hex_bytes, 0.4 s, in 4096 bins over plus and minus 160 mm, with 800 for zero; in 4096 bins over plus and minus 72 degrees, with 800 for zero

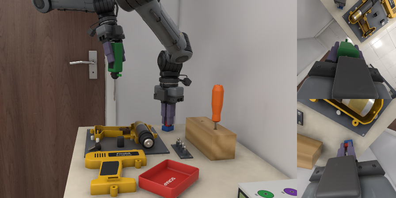R 73 263 951, 0 100 0, -75 0 66, 11. L -118 57 1046, 24 95 -22, -64 -1 -77, 46. Base. Camera 297, 0 19 98, 100 -2 0

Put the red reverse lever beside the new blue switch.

7FF7FE81E800800800BF48008008008008008009BE800800800
